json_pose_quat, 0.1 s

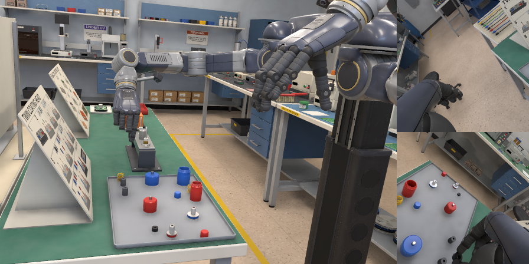R 545 -171 1010, 0 0 -100, 0 100 0, 2, tips 15 35 125, 16 60 126, 6 43 70, -10 40 62, -21 39 56. L 361 381 1226, 0 0 -100, -100 0 0, 96, tips 15 12 123, 21 -106 124, 4 -106 125, -13 -107 122, -28 -104 102. Base. Camera 664 867 1314, -29 -92 -26, -96 28 8
{"right": {"position": [0.545, -0.171, 1.010], "rotation": [0.002, -0.002, 1.000, 0.001], "gripper": 0.002, "thumb": [0.015, 0.035, 0.125], "index": [0.016, 0.060, 0.126], "middle": [0.006, 0.043, 0.070], "ring": [-0.010, 0.040, 0.062], "little": [-0.021, 0.039, 0.056]}, "left": {"position": [0.361, 0.381, 1.226], "rotation": [0.001, 0.705, -0.709, -0.002], "gripper": 0.096, "thumb": [0.015, 0.012, 0.123], "index": [0.021, -0.106, 0.124], "middle": [0.004, -0.106, 0.125], "ring": [-0.013, -0.107, 0.122], "little": [-0.028, -0.104, 0.102]}, "base": [0.000, 0.000, 0.000]}

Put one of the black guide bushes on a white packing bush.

{"right": {"position": [0.525, -0.215, 1.027], "rotation": [-0.001, -0.002, 1.000, 0.002], "gripper": 0.000, "thumb": [0.015, 0.040, 0.123], "index": [0.016, 0.054, 0.125]}, "left": {"position": [0.361, 0.380, 1.226], "rotation": [0.000, 0.706, -0.709, -0.002]}}
